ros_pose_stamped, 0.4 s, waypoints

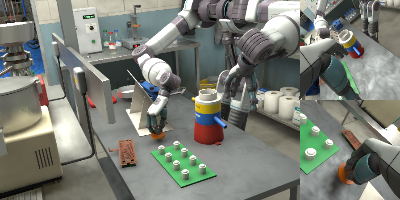R 587 260 62, 1 1 -100, 96 26 1, 1, tips 21 49 153, 33 68 154, 8 74 154. L 425 682 305, 1 0 -100, 17 99 0, 119, tips 21 22 147, 30 -137 149, 5 -138 150. Base. Camera 1121 1533 716, -35 -88 -34, -91 40 -9
right_pose: {position: {x: 0.5872, y: 0.2602, z: 0.0624}, orientation: {x: -0.606, y: -0.795, z: -0.005, w: 0.000}}
right_gripper: {position: 0.0014}
right_thumb: {thumb_x: 0.0210, thumb_y: 0.0492, thumb_z: 0.1526}
right_index: {index_x: 0.0332, index_y: 0.0684, index_z: 0.1543}
right_middle: {middle_x: 0.0085, middle_y: 0.0737, middle_z: 0.1541}
left_pose: {position: {x: 0.4249, y: 0.6823, z: 0.3052}, orientation: {x: 0.084, y: 0.996, z: -0.001, w: 0.003}}
left_gripper: {position: 0.1190}
left_thumb: {thumb_x: 0.0214, thumb_y: 0.0219, thumb_z: 0.1474}
left_index: {index_x: 0.0296, index_y: -0.1374, index_z: 0.1493}
left_middle: {middle_x: 0.0055, middle_y: -0.1381, middle_z: 0.1500}
base: {forward: 0.0000, left: 0.0000, turn_left: 0.000}

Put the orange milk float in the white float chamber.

right_pose: {position: {x: 0.5566, y: 0.2731, z: 0.2003}, orientation: {x: -0.603, y: -0.798, z: -0.004, w: -0.001}}
right_gripper: {position: 0.0000}
right_thumb: {thumb_x: 0.0221, thumb_y: 0.0588, thumb_z: 0.1494}
right_index: {index_x: 0.0324, index_y: 0.0642, index_z: 0.1526}
right_middle: {middle_x: 0.0086, middle_y: 0.0691, middle_z: 0.1525}
left_pose: {position: {x: 0.4249, y: 0.6822, z: 0.3047}, orientation: {x: 0.084, y: 0.996, z: -0.001, w: 0.003}}
left_thumb: {thumb_x: 0.0214, thumb_y: 0.0222, thumb_z: 0.1477}
left_index: {index_x: 0.0297, index_y: -0.1373, index_z: 0.1493}
